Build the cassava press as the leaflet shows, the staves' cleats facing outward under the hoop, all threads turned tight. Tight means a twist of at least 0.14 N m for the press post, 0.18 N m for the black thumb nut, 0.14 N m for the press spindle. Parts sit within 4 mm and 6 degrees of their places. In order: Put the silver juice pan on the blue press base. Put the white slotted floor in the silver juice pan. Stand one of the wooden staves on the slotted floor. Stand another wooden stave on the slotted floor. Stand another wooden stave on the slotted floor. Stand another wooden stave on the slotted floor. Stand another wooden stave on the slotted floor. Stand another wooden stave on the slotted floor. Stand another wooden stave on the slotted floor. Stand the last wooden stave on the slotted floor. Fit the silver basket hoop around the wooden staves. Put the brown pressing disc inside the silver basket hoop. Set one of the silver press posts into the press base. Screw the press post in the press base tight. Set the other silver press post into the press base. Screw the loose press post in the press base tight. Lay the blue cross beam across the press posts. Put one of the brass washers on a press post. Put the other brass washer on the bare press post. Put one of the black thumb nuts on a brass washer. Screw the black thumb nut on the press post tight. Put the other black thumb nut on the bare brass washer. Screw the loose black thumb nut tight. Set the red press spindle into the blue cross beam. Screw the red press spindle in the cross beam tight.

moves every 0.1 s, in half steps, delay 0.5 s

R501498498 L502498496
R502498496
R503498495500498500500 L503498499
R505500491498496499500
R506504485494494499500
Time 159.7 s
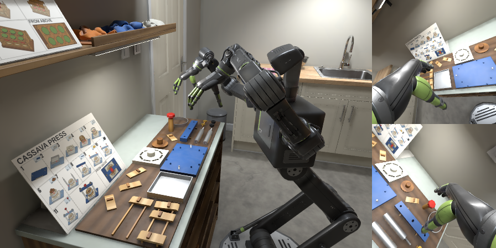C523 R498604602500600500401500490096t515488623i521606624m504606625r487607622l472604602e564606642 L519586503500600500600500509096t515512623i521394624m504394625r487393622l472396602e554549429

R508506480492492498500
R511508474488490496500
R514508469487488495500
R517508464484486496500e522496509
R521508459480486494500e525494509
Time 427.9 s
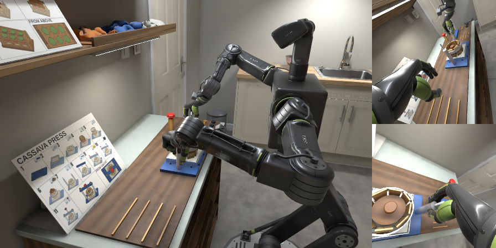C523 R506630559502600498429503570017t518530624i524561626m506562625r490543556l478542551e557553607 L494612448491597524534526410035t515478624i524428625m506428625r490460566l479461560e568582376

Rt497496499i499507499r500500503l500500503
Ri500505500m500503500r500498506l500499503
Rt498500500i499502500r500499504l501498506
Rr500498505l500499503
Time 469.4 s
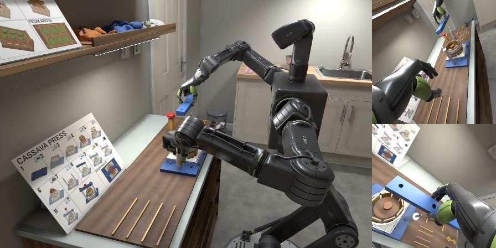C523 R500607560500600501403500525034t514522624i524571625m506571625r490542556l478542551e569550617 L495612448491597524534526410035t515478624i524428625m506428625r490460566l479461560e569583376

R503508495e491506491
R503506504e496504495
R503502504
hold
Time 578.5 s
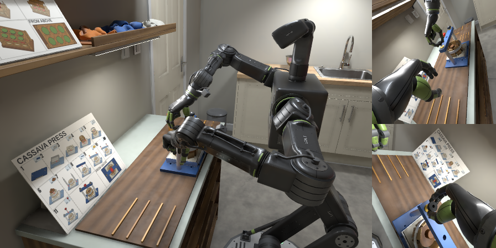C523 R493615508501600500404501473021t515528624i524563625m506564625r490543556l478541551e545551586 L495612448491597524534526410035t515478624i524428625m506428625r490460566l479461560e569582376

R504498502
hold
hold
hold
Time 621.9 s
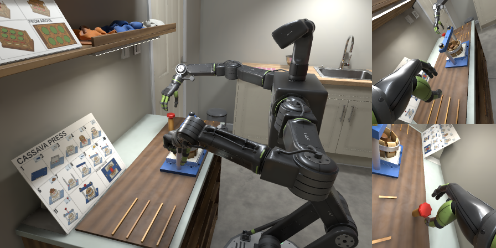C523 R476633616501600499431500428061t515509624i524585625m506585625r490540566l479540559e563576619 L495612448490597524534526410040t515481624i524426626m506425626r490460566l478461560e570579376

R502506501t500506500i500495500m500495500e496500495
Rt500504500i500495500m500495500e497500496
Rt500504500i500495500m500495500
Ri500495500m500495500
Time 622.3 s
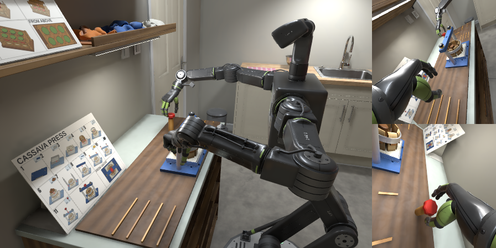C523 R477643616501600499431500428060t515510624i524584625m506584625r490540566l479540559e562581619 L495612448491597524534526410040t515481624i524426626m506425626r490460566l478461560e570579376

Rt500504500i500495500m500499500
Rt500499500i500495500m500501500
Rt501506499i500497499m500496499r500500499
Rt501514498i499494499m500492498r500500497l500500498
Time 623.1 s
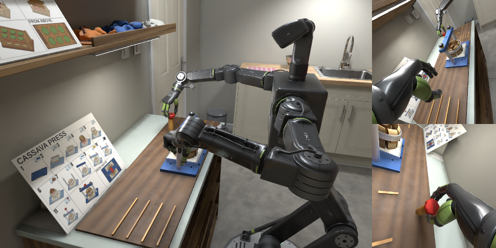C523 R476644616501600499431500428044t515516624i524574626m506577625r490540566l479540559e562581618 L495612448490597524534526410040t515481624i524426626m506425626r490460566l478461560e570579375

R503440499r500500497l500500498
R503428499r500500497l500500498
R505420496
R506418492r499501497l500501498
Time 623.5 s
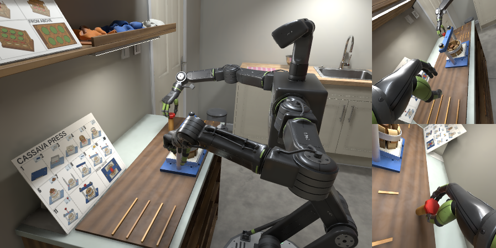C523 R476643616501600499431500428041t515519624i524574625m506575625r490540563l479540556e562581619 L495612448490597524534526410040t515481624i524426626m506425626r490460566l478461560e570579376

R508412484e509450500
R510406476
R511398470t502521496r500501499l500501499
R513398462
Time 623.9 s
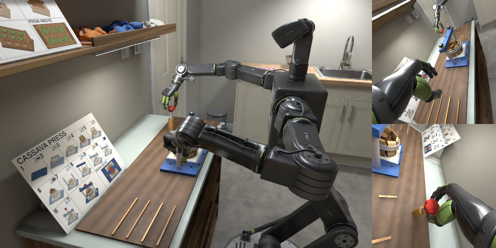C523 R476631616501600499431500428041t515518624i524574625m506575625r491540559l479540554e563576620 L495612448490597524534526410040t515481624i524426626m506425626r490460566l478461560e570579375

R515400454
R517404446r500502499l500500499e509450491
R521418434e515452492
R524432420e514458494
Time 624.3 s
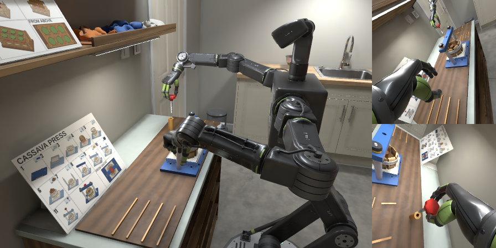C523 R478609612501600500431500428041t515518624i524574625m506575625r490541557l478541552e566564620 L495612448490597524534526410040t515481624i524426626m506425626r490460566l478461560e570579375

R529460407e518472500
R529482398e516476499
R531496394e511478497
R531498394e505478491
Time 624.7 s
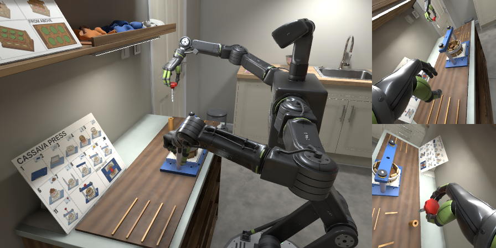C523 R480591602501600500431500428041t515519624i524574625m506575625r490543556l478542551e568556620 L495612448490597524534526410040t515481624i524426626m506425626r490460566l478461560e570579376

R532498392e500476487
R533498391e495472479
R531506394500502500500
R532516397
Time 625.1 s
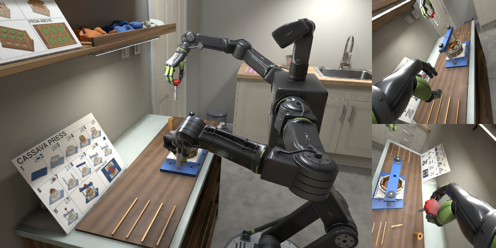C523 R486584581501600500431501428041t515519624i524574625m506575625r490543556l478542551e572549619 L495612448490597524534526410040t515481624i524426626m506425626r490460566l478461560e570579375

R531526399
R527532406e478476464
R521530430t503520496m500490497
R515524458
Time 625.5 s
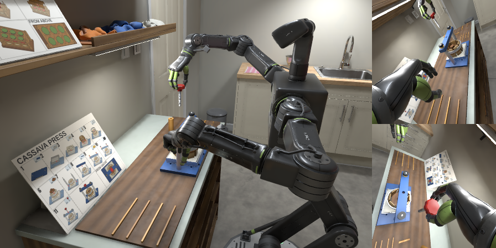C523 R493585555501600501430501428041t515519624i524574625m506575625r490543556l478542551e572542615 L495612448491597524534526410040t515481624i524426626m506425626r490460566l478461560e570579376

R508516484
R505510498
hold
R502500501
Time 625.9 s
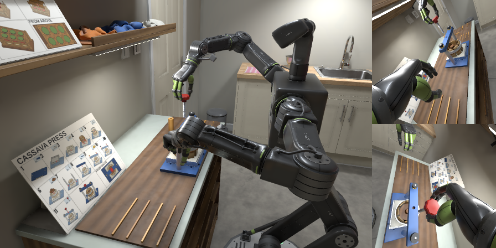C523 R498591537501600501430501428041t515519624i524574625m506575625r490543556l478542551e568538609 L495612448490597524534526410040t515481624i524426626m506425626r490460566l478461560e570579376

hold
hold
R504498502
hold
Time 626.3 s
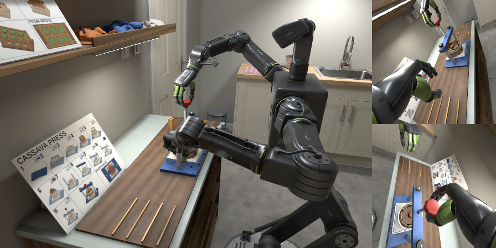C523 R499594533501600501430501429041t516518624i524574625m507575625r490543556l478542551e566537607 L495612448490597524534526410040t515481624i524426626m506425626r490460566l478461560e570579376

hold
hold
hold
R503500504
R502504505
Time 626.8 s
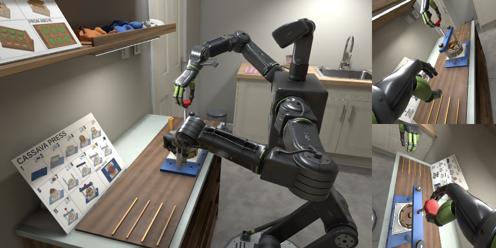C523 R499594533501600501430501429041t516518624i524574625m507575625r490543556l478542551e566537607 L495612448490597524534526410040t515481624i524426626m506425626r490460566l478461560e570579376

R502504505
R503502504
R503500504
hold
hold
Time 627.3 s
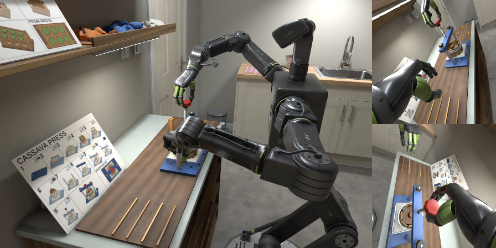C523 R499595533501600501430501429041t516518624i524574625m507575625r490543556l478542551e566537607 L495612448490597524534526410040t515481624i524426626m506425626r490460566l478461560e570579376

R504498502
Rt501521495
hold
hold
hold
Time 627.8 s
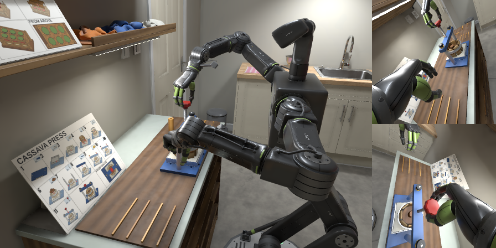C523 R499596534501600501430501429041t516518624i524574625m507575625r490543556l478542551e566538607 L495612448490597524534526410040t515481624i524426626m506425626r490460566l478461560e570579376

hold
hold
hold
R503496504
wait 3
R504500502503500499500
R503502499
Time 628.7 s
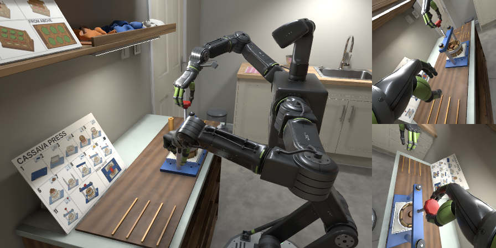C523 R499596534501600501430501429040t515519624i524574625m507575625r490543556l478542551e566538607 L495612448490597524534526410040t515481624i524426626m506425626r490460566l478461560e570579376

R503502499
R502502501
R504502502
R504504502
R504504502
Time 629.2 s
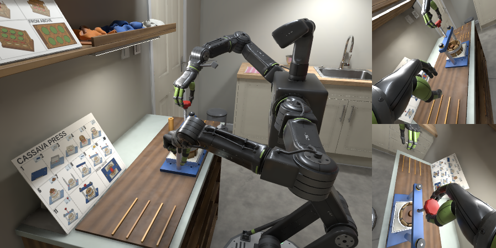C523 R499596534501600502430502429040t515519624i524574625m507575625r490543556l478542551e566538607 L495612448490597524534526410040t515481624i524426626m506425626r490460566l478461560e570579376

R504504502
R504504502
R502504501
hold
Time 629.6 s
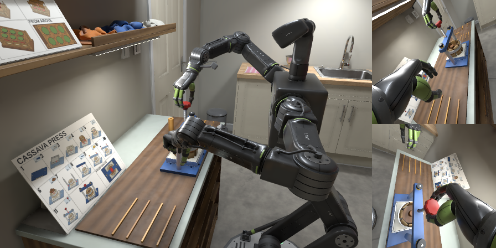C523 R499597534501600502430502429040t515519624i524574625m507575625r490543556l478542551e566538607 L495612448490597524534526410040t515481624i524426626m506425626r490460566l478461560e570579376

hold
hold
R504508502
R504520502e496502498
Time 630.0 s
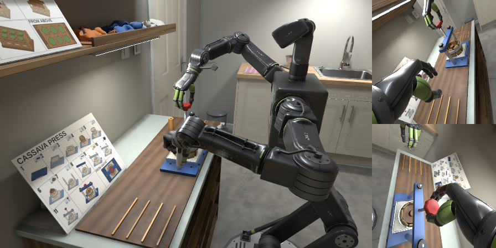C523 R499599534501600502430502429040t515519624i524574625m507575625r490543556l478542551e565539607 L495612448490597524534526410040t515481624i524426626m506425626r490460566l478461560e570579376

R503528504e496504498
R503526504e495504497
R504526502
R504524502
R504526502
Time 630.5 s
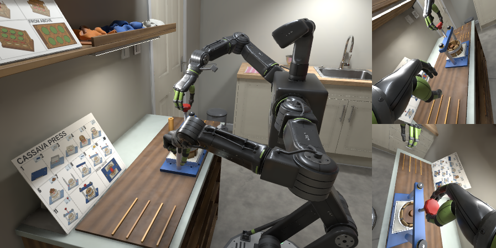C523 R499600534501600502430502428040t515519624i524574625m507575625r490543556l478542551e565539607 L495612448490597524534526410040t515481624i524426626m506425626r490460566l478461560e570579376

R502526501
R502526501
R504524502
R504516502
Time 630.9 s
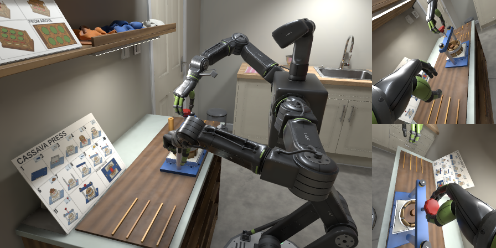C523 R499607534501600502430502428040t515519624i524574625m507575625r490543556l478542551e564540607 L495612448490597524534526410040t515481624i524426626m506425626r490460566l478461560e570579376

R501508503
hold
R500500504
hold
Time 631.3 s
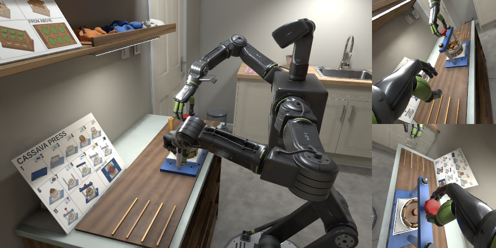C523 R499613534501600502430502429040t515519624i524574625m507575625r490543556l478542551e563542607 L495612448490597524534526410040t515481624i524426626m506425626r490460566l478461560e570579376

Rt499520495
R500500504500506500500
R501498503497528501500t499518496i498491498m500492498e509460475
R503498504497550501500t499517497
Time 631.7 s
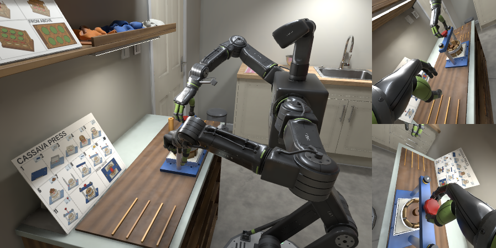C523 R499614534501600502430502428040t516519624i524574625m507574625r490543556l478542551e562543607 L495612448490597524534526410040t515481624i524426626m506425626r490460566l478461560e570579376

R504498502499562502500i498492499m500493499e512432443
R504498502500564500500t500516497e498466461
R503500504500564500500m500493498e484502483
R500500504498574499500e475508475
R502500505498594499500t502515497
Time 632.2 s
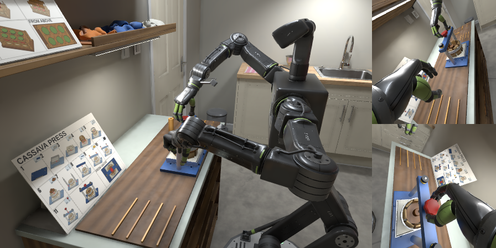C523 R499614534501600500421501438041t515518624i524574625m507574625r490543556l478542551e563540605 L495612448491597524534526410040t515481624i524426626m506425626r490460566l478461560e569579376

R501500503500610500500e452504427
R501500503500616500500e444524425
R503500504500616500500
R504500505500618500500i499494499m500494499
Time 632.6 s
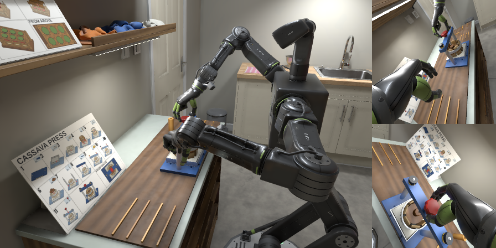C523 R499614534501600500402501481041t514518624i524574626m507575625r490543556l478542551e563532597 L495612447490597524534526410040t515481624i524426626m506425626r490460566l478461560e569579376

R504500505500594500500t500509499i499497499m500497499
R504500502501548498500t500501500i500499500m500499500
Rt500498500i500502500m500502500
R504500505498500499500t501496500i500504500m500504500
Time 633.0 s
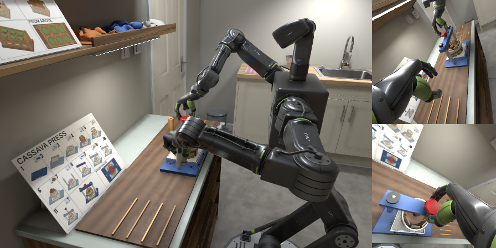C523 R499614534500600500424500565041t515517624i524573626m507574625r490543556l478542551e552534580 L495612448491597524534526410040t515481624i524426626m506425626r490460566l478461560e569579376

R504500502t501494500i500509500m500507500r500499502l500499501
Rm500506500r500498504l500499504
Rt500498500r500497505l500499503
Rt500501500i500501500r500499506l501499505
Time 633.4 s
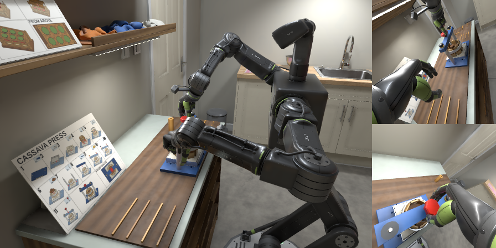C523 R499614534500600501459499591043t514516624i524573626m507574625r490543556l478542551e548537571 L495612448491597524534526410040t515481624i524426626m506425626r490460566l478461560e569579376

R504498502500498500500l501500503
R502498501500476500500r500500504l500500503
R500498500500448500500l500500502e514488530
R500498500500420500500r500500502
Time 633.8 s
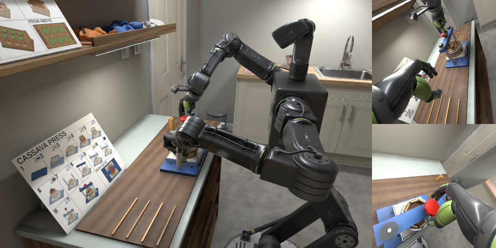C523 R499615534500600500458500591056t515510624i524582626m507581625r490542558l478541553e548537571 L495612448490597524534526410040t515481624i524426626m506425626r490460566l478461560e569579376

R502498501500400500500r500500502e530496581 L504496502
R504496502499388502500l501500501
R504496500499388502500e536520600
R504496500500396500500
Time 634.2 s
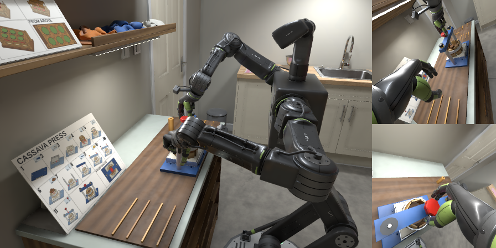C523 R499615534501600500447500585055t515512624i524582626m507582625r490541564l478540557e549537573 L495612448491597524534526410040t515481624i524426626m506425626r490460566l478461560e569579376

R502498501500404500500l500499501e530524568
R500498500497412501500
R500496500497422501500e515530544
R502496501499428502500
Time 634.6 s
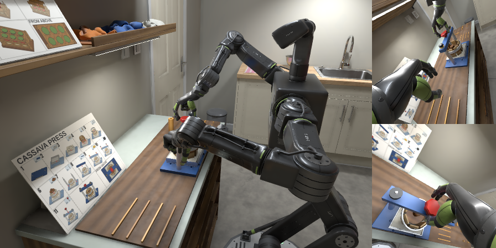C523 R499615534501600500404501527055t515512624i524582626m507582625r490540566l479540558e554536589 L495612448490597524534526410040t515481624i524426626m506425626r490460566l478461560e570579376

R502496501499428502500e494570537
R501500503500426500500e481604535
R503500504500424500500e474618523
R503500504500418500500e465614497
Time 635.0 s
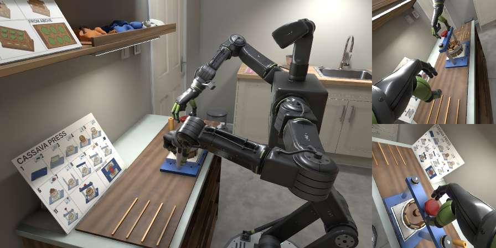C523 R499615533501600501409501460055t515512624i524582626m507582625r490540566l479539560e561541604 L495612448491597524534526410040t515481624i524426626m506425626r490460566l478461560e570579376

R504500502500406500500e457592470
R504500500500396500500
R503498499502390501500
R503498499502388501500t500505500i500495500m500495500
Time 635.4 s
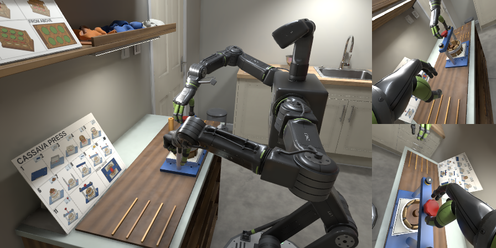C523 R499614533501600501442501418055t515512624i524582626m507582625r490540566l479539560e560556612 L495612448490597524534526410040t515481624i524426626m506425626r490460566l478461560e570579376

R504498500502386501500e446496397
R504498500502400501500t500505500i500495500m500495500
R504496502502444501500t500504500i500494500m500495500
Rt500499500i500494500m500495500
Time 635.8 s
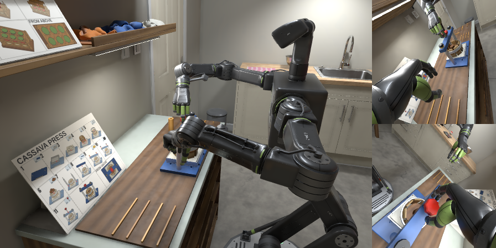C523 R499615533501600500509500400055t515512624i524582626m507582625r490540566l479539560e551575607 L495612448490597524534526410040t515481624i524426626m506425626r490460566l478461560e570579376

Ri500494500m500495500
Rt500502500i500498500m499500500
Rt500509499i499496499m500498499r500500498l500500499
Rt501514498i499494498m500495498r500500497l501500497
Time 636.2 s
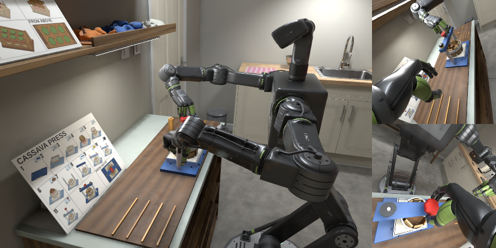C523 R499615533501600499576498435045t515515624i524576626m507576625r490540566l479539560e540576586 L495612447491597524534526410040t515481624i524426626m506425626r490460566l478461560e570579376

Rt501515498i499492498m500493498
Rt501515498i499490498m500492498r500500497l501501497
R504498502500518500500r500500497l501501497
R503500504499544502500t500514498e519500546
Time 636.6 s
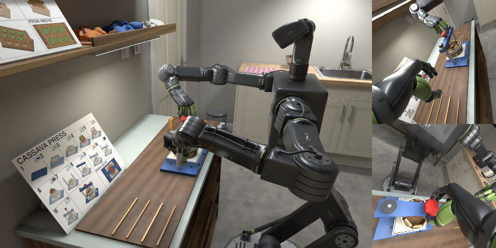C523 R499614533501600500576499435044t515515624i524573626m506574625r490540566l479539560e540576586 L495612448490597524534526410040t515481624i524426626m506425626r490460566l478461560e570579376

R502500505499574502500r500500497l500500498 Le499500502
R502500505500598500500
R500498504500610500500t502514498r500500497l500500498e552494586
R500498504499614502500
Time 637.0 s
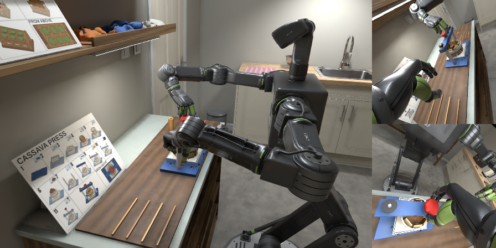C523 R499615533501600500575500434041t515517624i524573625m506573625r490540563l479540556e539576585 L495612448490597524534526410040t515481624i524426626m506425626r490460566l478461560e570579376

R500498504497606501500e554460565
R503498504497594501500r499501498l500501499
R503498504499590502500
R503498504499584502500
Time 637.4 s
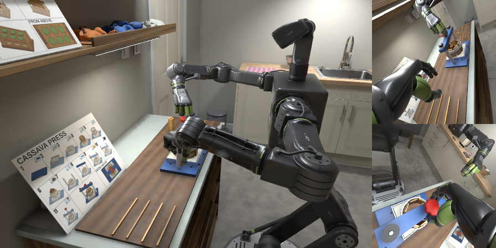C523 R499615533501600501526501403041t514517624i524573625m506573625r491540560l479540554e546577599 L495612448490597524534526410040t515481624i524426626m506425626r490460566l478461560e570579375

R503498504497582501500e512444495
R503498504498582499500r500502499l500501499e503436481
R504498502500584500500
R504500502502586501500
